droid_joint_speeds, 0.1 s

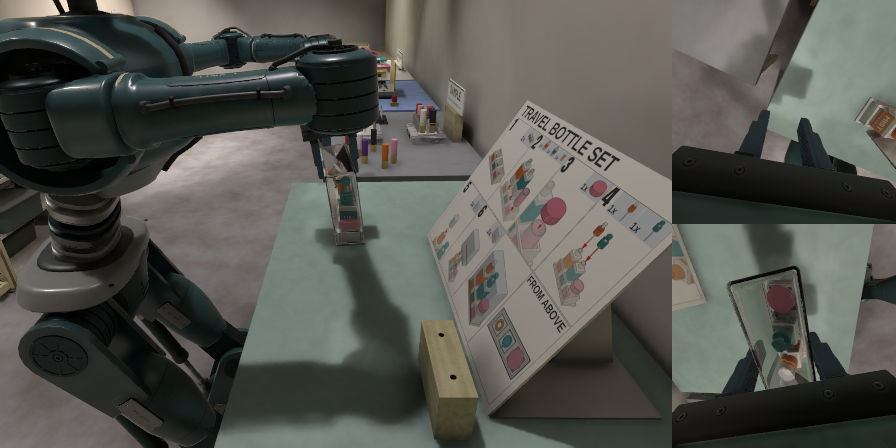R joints 94 9 -90 100 -94 88 4, 402 49 135, 14 3 -99, -99 5 -13, 57. L joints 89 67 -87 114 90 -92 -130, 409 301 122, 0 0 -100, 6 -100 0, 36. Torso joints 394. Base. Camera 283 -741 428, 13 88 -46, 99 -15 -2

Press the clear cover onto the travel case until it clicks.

[-0.03, 0.00, -0.03, 0.00, -0.04, -0.03, 0.01, 0.54, 0.00, 0.00, 0.00, 0.00, 0.00, 0.00, 0.00, 0.67, 0.000, 0.000, 0.000, 0.00]
